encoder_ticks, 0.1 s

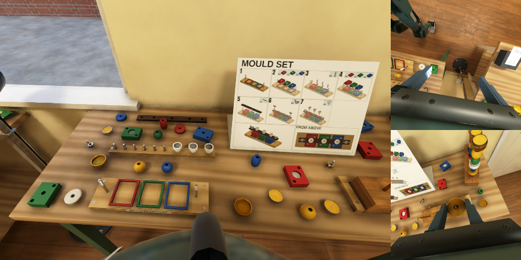R joints 116 106 -92 89 -90 80 -13, 364 -644 256, 55 -4 -84, -7 -100 0, 41. L joints 116 10 72 106 62 95 59, 181 565 309, 0 0 -100, 0 100 0, 110. Torso joints 420. Base. Camera 111 4 501, 71 4 -70, 5 -100 0
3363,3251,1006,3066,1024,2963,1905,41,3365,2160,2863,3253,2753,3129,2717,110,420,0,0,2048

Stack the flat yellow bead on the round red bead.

3355,3253,994,3066,1027,2943,1903,37,3365,2160,2862,3253,2753,3129,2717,110,420,0,0,2048
